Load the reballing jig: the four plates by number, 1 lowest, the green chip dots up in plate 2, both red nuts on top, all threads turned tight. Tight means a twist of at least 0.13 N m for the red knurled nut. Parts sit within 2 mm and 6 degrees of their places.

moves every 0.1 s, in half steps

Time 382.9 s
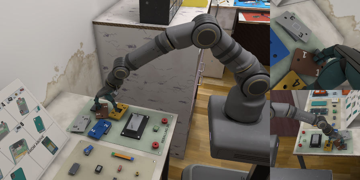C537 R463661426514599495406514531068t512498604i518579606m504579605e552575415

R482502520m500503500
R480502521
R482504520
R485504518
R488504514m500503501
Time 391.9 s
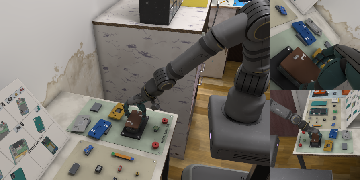C537 R494657407500600500405500532049t513508605i518569605m503570605e580560394

R501512502
R501512502
R500512500
R500510500
R499510503
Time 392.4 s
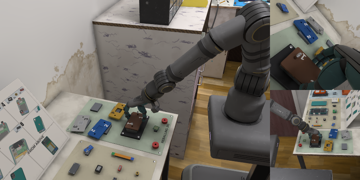C537 R495660407500600500405500532049t513508605i518569605m503570605e578561393

R499510503
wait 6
R498500501
hold
hold
hold
R498502501t500508500i500494500m500497500
Rt500501500i500499500m500499500
Rt500499500i500501500m500501500
R501496502t500499500i500502500m500502500
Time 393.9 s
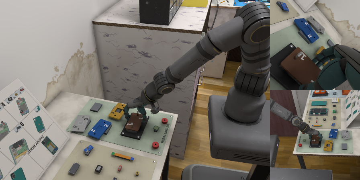C537 R494661407500600500405500532051t512506605i518570605m503570605e577561393

R501482502500502500500t500499500i500503500m500503500
R496462500t500498500i500503500m500503500
R476446495500504500500t500492500i500509500m500508500
R452442489500506500500t500487500i500513500m500513500
R422456481500508500500t500487499m500514500
